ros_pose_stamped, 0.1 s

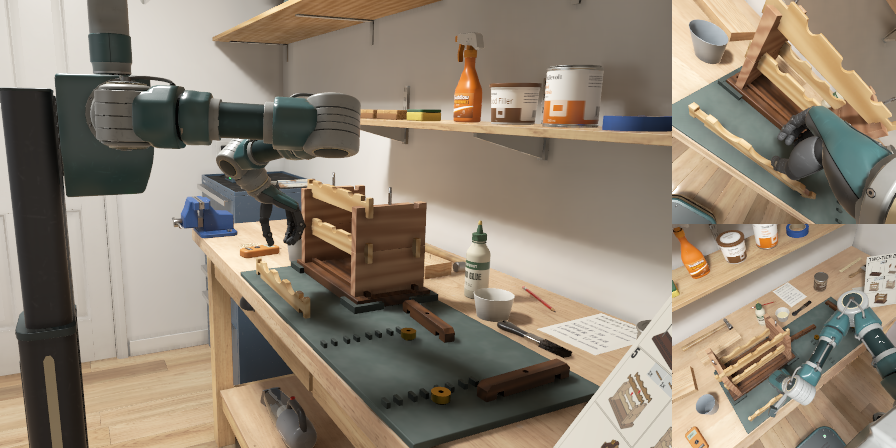R 392 34 144, -1 0 -100, 99 12 -1, 26, tips 15 26 125, 21 68 126, 4 67 125, -13 68 121, -27 70 109. Base. Camera -15 -1171 448, 41 89 -21, 91 -42 1
pose: {position: {x: 0.3925, y: 0.0339, z: 0.1441}, orientation: {x: -0.662, y: -0.749, z: 0.001, w: 0.005}}
gripper: {position: 0.0265}
thumb: {thumb_x: 0.0150, thumb_y: 0.0260, thumb_z: 0.1246}
index: {index_x: 0.0209, index_y: 0.0677, index_z: 0.1257}
middle: {middle_x: 0.0041, middle_y: 0.0673, middle_z: 0.1251}
ring: {ring_x: -0.0127, ring_y: 0.0679, ring_z: 0.1212}
little: {little_x: -0.0271, little_y: 0.0698, little_z: 0.1095}
base: {forward: 0.0000, left: 0.0000, turn_left: 0.000}

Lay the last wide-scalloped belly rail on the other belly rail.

pose: {position: {x: 0.3922, y: 0.0333, z: 0.0993}, orientation: {x: -0.662, y: -0.749, z: 0.000, w: 0.005}}
gripper: {position: 0.0262}
thumb: {thumb_x: 0.0150, thumb_y: 0.0261, thumb_z: 0.1246}
index: {index_x: 0.0209, index_y: 0.0680, index_z: 0.1255}
middle: {middle_x: 0.0041, middle_y: 0.0674, middle_z: 0.1251}
ring: {ring_x: -0.0127, ring_y: 0.0672, ring_z: 0.1213}
little: {little_x: -0.0271, little_y: 0.0700, little_z: 0.1095}
base: {forward: -0.0001, left: 0.0000, turn_left: 0.000}
